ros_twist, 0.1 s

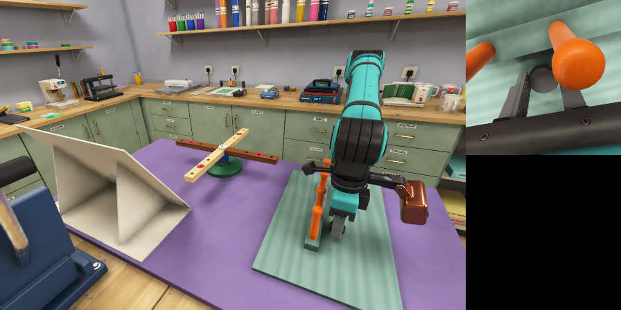R 836 92 32, 0 0 -100, -99 -12 0, 34. Camera 1284 119 440, -72 -51 -47, -56 83 -5

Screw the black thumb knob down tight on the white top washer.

twist: {linear: {x: 0.000, y: 0.000, z: 0.038}, angular: {x: 0.00, y: 0.00, z: 0.00}}
gripper: {position: 0.023}
